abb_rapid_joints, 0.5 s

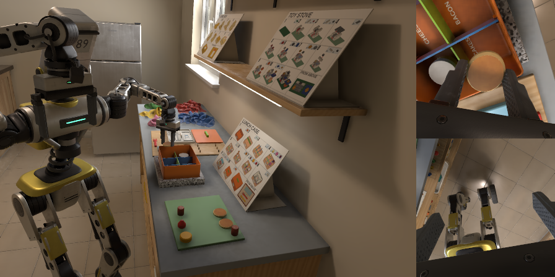R joints 153 27 -129 75 141 -104 34, 422 -198 453, 0 0 -100, 0 -100 0, 110. L joints 84 133 -88 138 -89 85 -75, 149 450 131, 0 0 -100, -98 -18 0, 44. Torso joints 389. Base. Camera 1041 -544 697, -51 78 -37, 82 57 7
T_ROB_R: MoveAbsJ [152.6,27.0,-128.9,74.6,141.2,-103.5,34.4], vmax, fine, tool0;
T_ROB_R: g_MoveTo 110.0;
T_ROB_L: MoveAbsJ [83.6,133.3,-88.0,137.7,-88.9,85.1,-75.5], vmax, fine, tool0;
T_ROB_L: g_MoveTo 44.3;
Set_torso [388.9];
Set_base [0.0,0.0,0.0];

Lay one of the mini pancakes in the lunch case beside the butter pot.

T_ROB_R: MoveAbsJ [152.6,27.0,-128.9,74.8,141.1,-103.4,34.4], vmax, fine, tool0;
T_ROB_L: MoveAbsJ [82.1,130.7,-99.8,136.1,-97.8,75.5,-73.9], vmax, fine, tool0;
T_ROB_L: g_MoveTo 42.5;
Set_torso [389.8];
Set_base [-0.1,0.0,0.0];
